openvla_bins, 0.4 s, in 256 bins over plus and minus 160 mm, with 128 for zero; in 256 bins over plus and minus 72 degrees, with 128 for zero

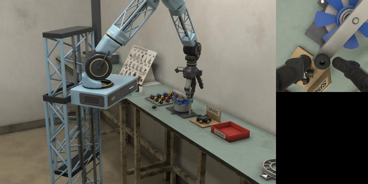R 320 10 2139, 1 95 30, 46 -27 85, 35, tips 0 -30 176, 30 123 159, 0 28 178, -30 125 157. Base. Camera 793, -1 -96 -30

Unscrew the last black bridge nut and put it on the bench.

127 128 128 129 205 152 60 128 128 128 128 128 128 128 128 128 128 128 128 128 128 128
